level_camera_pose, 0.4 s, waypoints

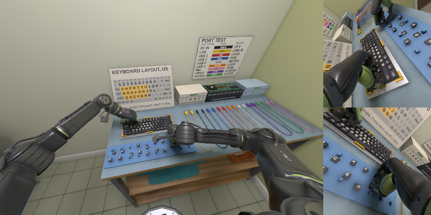R 51 509 331, 1 100 1, -18 -1 98, 3, tips 18 34 106, 19 60 108, 7 43 72, -10 40 63, -21 39 57. L -178 503 420, 0 100 -1, -98 -1 -21, 15, tips 17 -26 107, 18 -68 108, 6 -44 74, -10 -41 64, -22 -40 58. Base. Camera 514, 0 64 77, 100 0 0
R513627333501600501482499598003t500500500i500500500m500500500r500500500l500500500 L456626355500600499402499479015t500500500i500500500m500500500r500500500l500500500 B500500500

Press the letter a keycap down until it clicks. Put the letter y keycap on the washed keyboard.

R513625332501600501482499598001t500506497i501493496m500500495r500500495l500501496 L449627354490599506403492479015m500500501r500500502l501500501
